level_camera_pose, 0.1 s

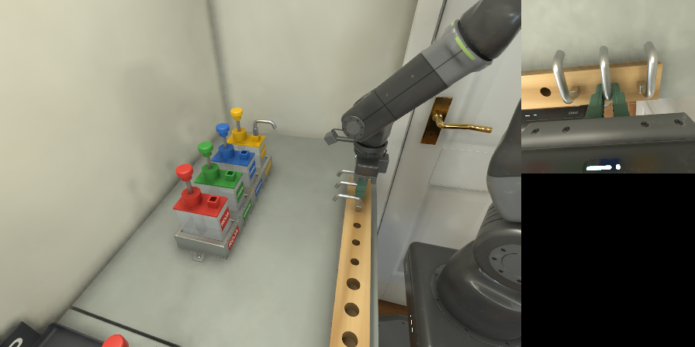R 220 470 517, 0 100 0, 31 0 95, 11. Base. Camera 516, -4 61 79, 100 7 0
R555618379500600500531500595011 B500500500

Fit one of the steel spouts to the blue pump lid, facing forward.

R555615379500600500531500595000
